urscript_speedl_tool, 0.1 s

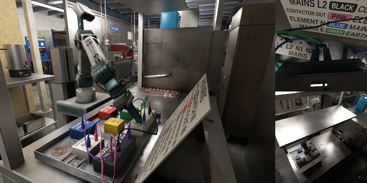R 7 272 549, 59 80 -10, -14 -1 -99, 11. Base. Camera 356, 0 28 96, 100 -1 0

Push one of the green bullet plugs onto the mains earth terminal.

speedl(in_tool([-0.032, 0.000, 0.042, 0.00, 0.00, 0.00]), a=5)
rq_move(255)
set_base([0.000, 0.000, 0.00])
